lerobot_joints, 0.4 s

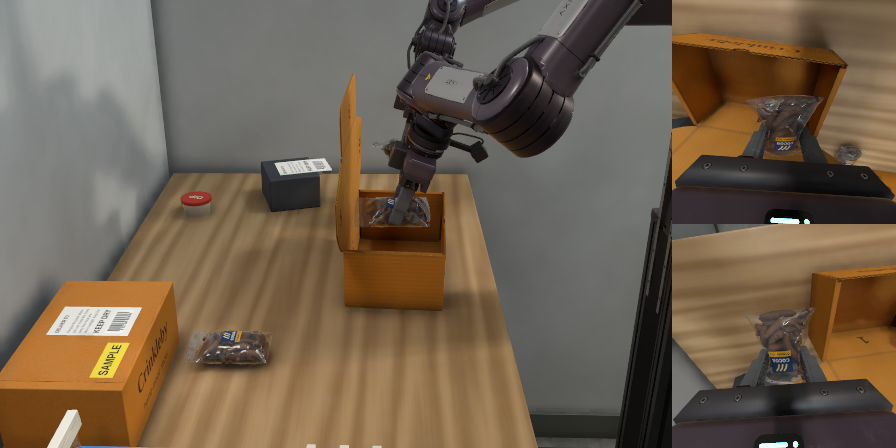R joints -20 55 -8 110 -51 -37 89, 363 -318 939, 26 8 -96, 5 99 10, 43. L joints 37 22 -80 96 -50 -62 128, 381 -28 937, 34 -11 -93, 5 99 -10, 42. Torso joints 947. Base. Camera 408 1242 1501, 5 -90 -42, -100 -5 -2
{"right_j1.pos": -20.5, "right_j2.pos": 55.4, "right_j3.pos": -8.3, "right_j4.pos": 109.7, "right_j5.pos": -50.7, "right_j6.pos": -36.6, "right_j7.pos": 89.3, "right_grip.pos": 39, "left_j1.pos": 36.7, "left_j2.pos": 21.6, "left_j3.pos": -80.3, "left_j4.pos": 96.5, "left_j5.pos": -49.7, "left_j6.pos": -61.9, "left_j7.pos": 128.0, "left_grip.pos": 38, "t1.pos": 947.0, "forward.pos": 0.0, "left.pos": 0.0, "turn_left.pos": 0.0}

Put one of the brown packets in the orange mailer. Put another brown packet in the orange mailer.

{"right_j1.pos": -20.8, "right_j2.pos": 55.5, "right_j3.pos": -8.1, "right_j4.pos": 109.8, "right_j5.pos": -50.6, "right_j6.pos": -36.4, "right_j7.pos": 89.4, "right_grip.pos": 39, "left_j1.pos": 36.8, "left_j2.pos": 21.7, "left_j3.pos": -80.2, "left_j4.pos": 96.6, "left_j5.pos": -49.9, "left_j6.pos": -61.7, "left_j7.pos": 127.7, "left_grip.pos": 38, "t1.pos": 947.1, "forward.pos": 0.0, "left.pos": 0.0, "turn_left.pos": 0.0}
